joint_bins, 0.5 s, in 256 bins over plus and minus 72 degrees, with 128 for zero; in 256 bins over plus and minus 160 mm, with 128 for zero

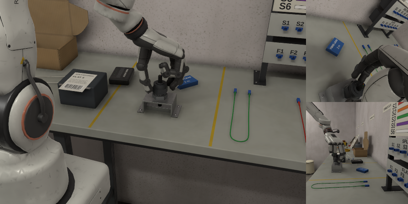R joints 2 6 131 -69 34 86, 550 -94 945, -1 -1 -100, 70 -72 0, 51, tips 21 31 176, 33 103 178, 9 103 178, -14 57 93, -30 56 84. Torso joints 539. Camera -302 -378 1418, 81 29 -51, 34 -94 0

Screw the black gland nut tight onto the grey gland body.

137 125 132 141 104 100 65 128 135 127 128 122 127 128 121 127 128 128 127 128 128 127 128
